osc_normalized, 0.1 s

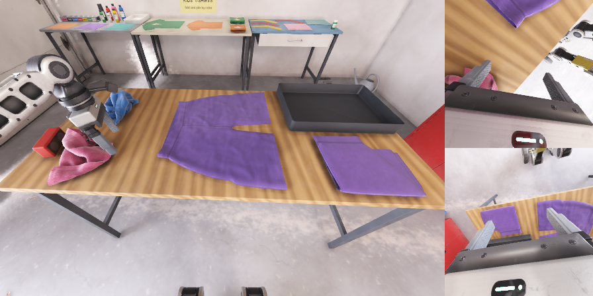R 271 -328 431, 0 0 -100, 0 100 0, 110. L 484 339 156, -3 -19 -98, -91 -39 11, 110. Base. Head 0 48. Camera 119 0 519, 67 0 -74, 0 -100 0

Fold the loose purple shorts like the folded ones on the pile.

[0.000, 0.000, 0.000, 0.000, 0.000, 0.000, -1.00, 0.056, -0.100, -0.023, 0.040, -0.015, -0.120, -1.00, 0.000, 0.000, 0.000, 0.000, 0.000]
